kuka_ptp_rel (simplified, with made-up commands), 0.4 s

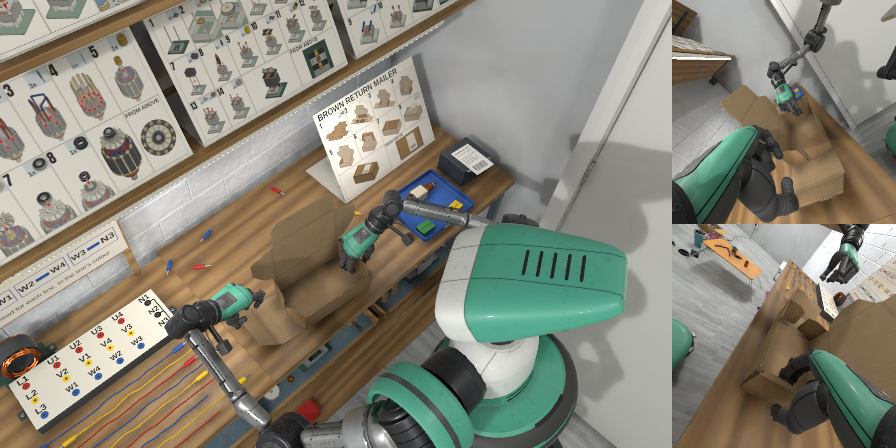R joints 47 41 -45 96 78 -70 -44, 499 -109 46, 4 -1 -100, 19 98 0, 25, tips 14 26 124, 24 65 125, 6 67 124, -10 41 59, -22 40 54. L joints 46 33 -10 76 91 -98 -70, 534 226 139, 2 -31 -95, -6 95 -31, 16, tips 17 -25 106, 17 -68 108, 6 -44 74, -10 -40 66, -22 -39 59. Torso joints 236. Base. Camera -110 576 1410, 44 -43 -79, -69 -73 1

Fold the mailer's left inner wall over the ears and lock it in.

R: PTP_REL {A1 -0.85, A2 0.81, A3 1.88, A4 0.29, A5 2.88, A6 0.45, A7 -0.77}
R: GRIP(25.6)
R: SET_index({index_x 0.0, index_y 1.0, index_z 0.0})
R: SET_ring({ring_x 0.2, ring_y -0.8, ring_z 6.7})
R: SET_little({little_x 0.4, little_y -0.8, little_z 2.4})
L: PTP_REL {A1 -0.07, A2 0.04, A3 0.05, A4 0.13, A5 0.04, A6 0.00, A7 0.04}
L: GRIP(15.8)
